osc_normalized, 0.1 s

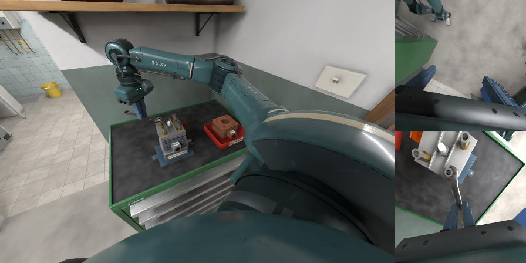R 534 -212 171, 0 0 -100, -39 92 0, 12. L 351 417 274, 0 0 -100, 0 100 0, 110. Base. Head -46 42. Camera 88 -59 461, 52 -54 -67, -72 -70 0

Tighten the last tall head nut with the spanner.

[0.006, -0.041, -0.002, -0.007, -0.002, -0.131, 1.00, 0.000, 0.000, 0.000, 0.000, 0.000, 0.000, -1.00, 0.000, 0.000, 0.000, 0.000, 0.000]
